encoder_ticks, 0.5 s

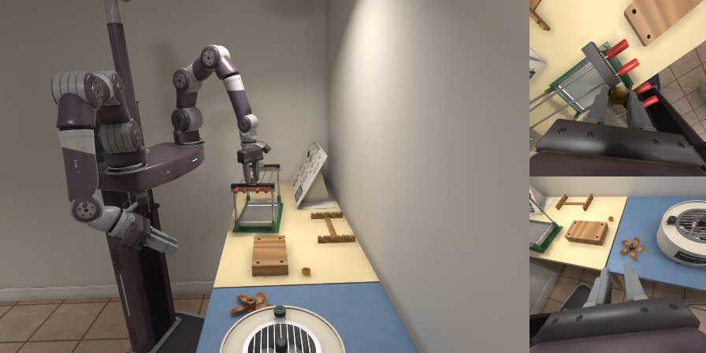R joints 64 23 55 90 -113 -54 -166, 330 -360 218, 58 50 -64, 65 -76 0, 26. L joints -6 10 41 111 -2 19 157, 352 160 241, 0 1 -100, -51 -86 -1, 34. Torso joints 855. Base. Camera 836 -962 631, -34 89 -30, 94 34 -5
2773,2313,2679,3069,767,1438,156,26,1980,2159,2511,3306,2026,2263,3839,34,855,0,0,2048

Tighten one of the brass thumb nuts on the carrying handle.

2773,2313,2679,3069,768,1438,156,26,1984,2160,2512,3303,2040,2266,3948,0,855,0,0,2048
